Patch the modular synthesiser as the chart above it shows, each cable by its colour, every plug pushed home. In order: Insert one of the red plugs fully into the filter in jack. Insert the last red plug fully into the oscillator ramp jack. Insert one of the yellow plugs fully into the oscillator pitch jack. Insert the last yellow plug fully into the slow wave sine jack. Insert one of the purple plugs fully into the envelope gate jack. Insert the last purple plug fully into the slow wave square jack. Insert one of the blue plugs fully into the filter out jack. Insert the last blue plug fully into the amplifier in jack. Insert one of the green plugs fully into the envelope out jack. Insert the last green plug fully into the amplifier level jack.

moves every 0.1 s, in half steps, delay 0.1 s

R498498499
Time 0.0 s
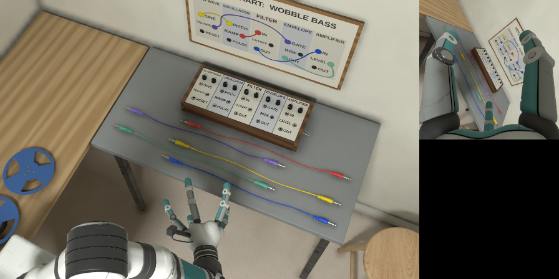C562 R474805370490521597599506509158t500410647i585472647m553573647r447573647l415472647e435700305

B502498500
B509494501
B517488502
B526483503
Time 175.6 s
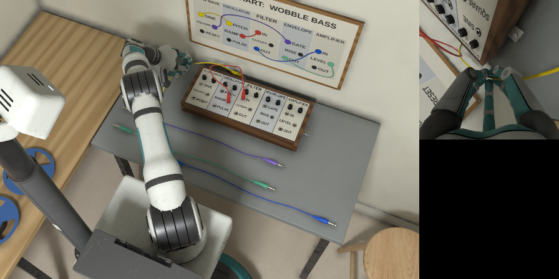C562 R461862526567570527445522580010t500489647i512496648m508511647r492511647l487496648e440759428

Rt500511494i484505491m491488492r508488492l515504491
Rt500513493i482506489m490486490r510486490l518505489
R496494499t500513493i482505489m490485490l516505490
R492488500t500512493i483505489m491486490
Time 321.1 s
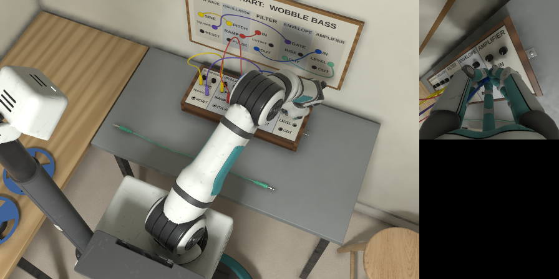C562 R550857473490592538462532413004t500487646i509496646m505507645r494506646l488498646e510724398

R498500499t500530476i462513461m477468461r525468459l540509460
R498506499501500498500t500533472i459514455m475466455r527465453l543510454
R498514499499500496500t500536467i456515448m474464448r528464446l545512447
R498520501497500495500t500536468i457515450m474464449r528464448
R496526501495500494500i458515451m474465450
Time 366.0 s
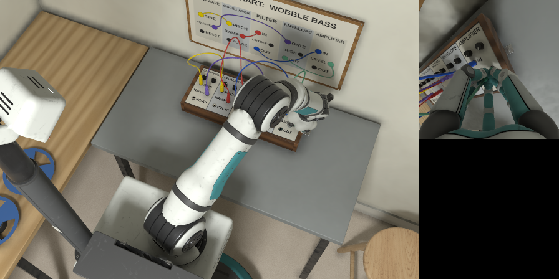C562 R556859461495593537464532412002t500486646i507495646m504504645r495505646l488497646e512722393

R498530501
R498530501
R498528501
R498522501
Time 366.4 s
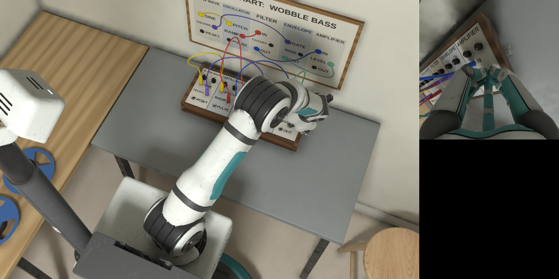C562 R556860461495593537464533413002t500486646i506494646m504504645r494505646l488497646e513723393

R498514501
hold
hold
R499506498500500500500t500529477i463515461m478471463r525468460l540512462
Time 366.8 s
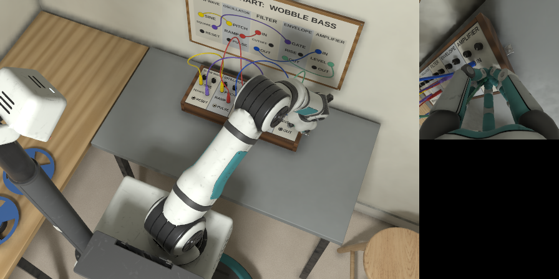C562 R556860461494593536464532412002t500486646i507494646m504504645r494505646l488497646e513723393

R499500496t500511494i485506490m491488490r510487490l516505490
R499498496500498500500t500499500i499500500m500501500r499500500l501500500
Ri500499500r499500500l500499500
R497498495t500500499i500500499m501502500r499500499l500500499
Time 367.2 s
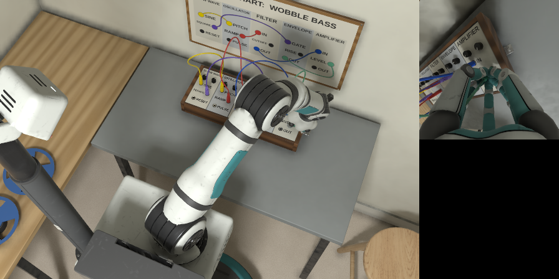C562 R556859461493593536464531412005t500484647i508494647m505504645r494507647l486497647e512723393

R497496495t500500499i500500499r499500499
R500486492t500499499i502500499m502503500r498501499l499500499
R502474488t500495499i508499499m505508501r495506500l496498499
R502462478t500491499i513498499m508512501r493511500l493497499
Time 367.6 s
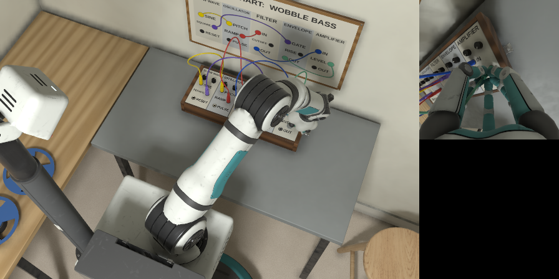C562 R556858460494593536464532412010t500481647i510493647m506506645r492508646l484496647e512722392

R503456468t500486499i515498501m509514502r492513501l489495500
R508458450500506500500t500491500i512498501m508512501r493511500
R510464432498512501500t500497500m505508501r496507500
R504468418497514503500t500502501i504499500
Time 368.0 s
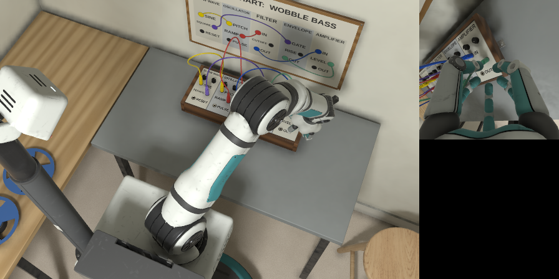C562 R558849452495593536462532413040t500468646i525491647m516520646r484521646l474491647e510715386

R494470408497514503500l499500500
R486472406496514505500i501500500
R482476407496514505500t500501500
R478480412496514505500
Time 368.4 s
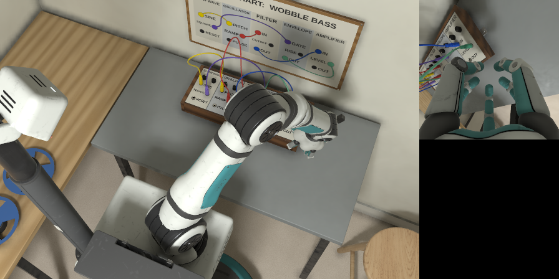C562 R556843432496594535452529417042t500471647i527491647m517523646r483523646l473491647e506706375

R478484420496512505500
R484490443496508505500
R489496467497504503500
R494498486498502501500
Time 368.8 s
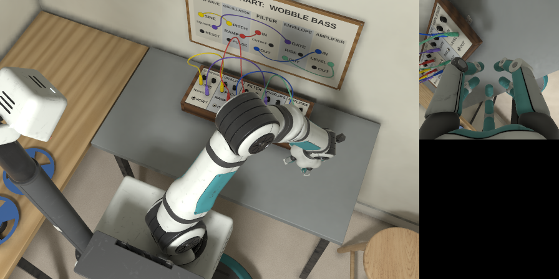C562 R553840418495594533444525421042t500471647i527491647m517523646r483523646l473491647e502700367

hold
hold
R500500500
hold
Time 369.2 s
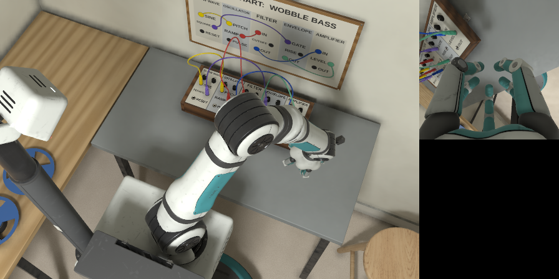C562 R552840417495594533444525421042t500471647i527491647m517523646r483523646l473491647e501699366

hold
hold
hold
hold
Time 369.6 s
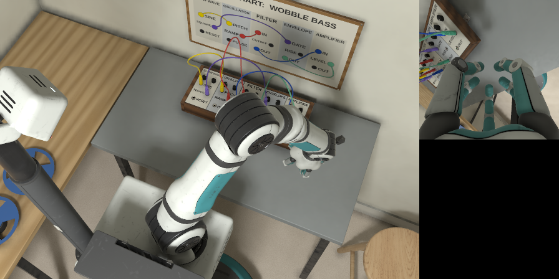C562 R552840417495594533444524421042t500471647i527491647m517523646r483523646l473491647e501699366

hold
hold
hold
hold
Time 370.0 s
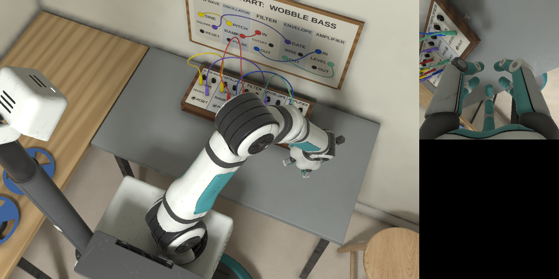C562 R552840417495594533444524421042t500471647i527491647m517523646r483523646l473491647e501699366

done
